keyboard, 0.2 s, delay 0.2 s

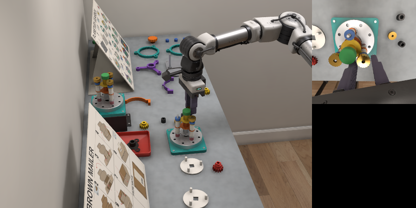R 99 815 1207, 0 100 0, -34 0 94, 29. Base. Camera 1740, -1 55 83, 100 3 0

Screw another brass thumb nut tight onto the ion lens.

> a2 w1 q24
